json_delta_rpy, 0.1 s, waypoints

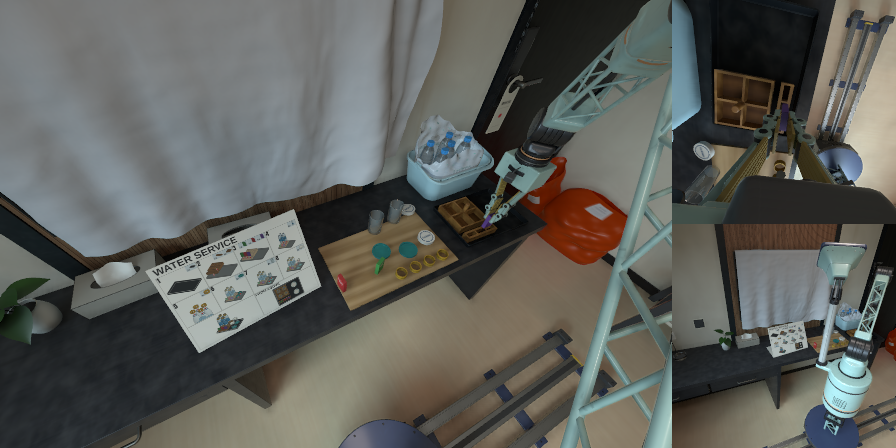R 880 34 118, -2 1 -100, -60 -80 1, 12. Base. Camera 49 245 820, 58 30 -76, 46 -89 0

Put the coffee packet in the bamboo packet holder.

{"arm": {"position": {"x": 27.3, "y": -22.7, "z": -13.5}, "rotation": {"roll": -0.4, "pitch": -1.5, "yaw": -2.7}}, "base": {"forward": -0.2, "left": -0.1, "turn_left": 0.1}}
